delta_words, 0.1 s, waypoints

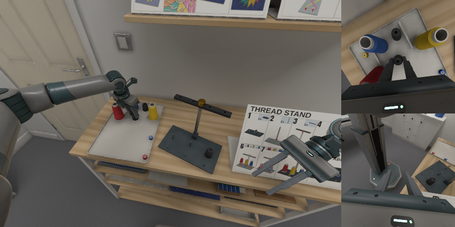R 296 480 166, -72 64 -28, -36 0 93, 49. L -210 588 576, 10 98 18, 87 0 -49, 32. Base. Head 6 45. Camera 626, 0 71 70, 100 0 0

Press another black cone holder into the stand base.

R right 0 tipaway 0 L right 5 up 10 near 5 tipaway 0 close 10 B500500500
